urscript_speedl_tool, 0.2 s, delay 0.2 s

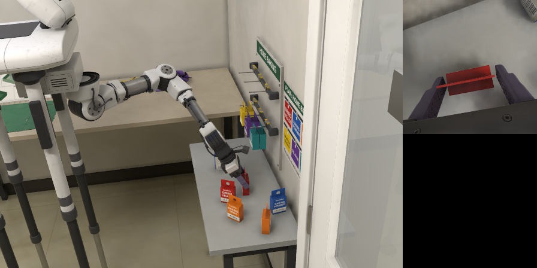R 107 1034 1462, 50 87 1, 2 0 -100, 74. Base. Camera 1093, -3 48 87, 100 7 0

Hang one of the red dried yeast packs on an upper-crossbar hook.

speedl(in_tool([0.003, 0.000, -0.002, 0.00, 0.00, 0.00]), a=5)
rq_move(132)
set_base([0.000, 0.000, 0.00])
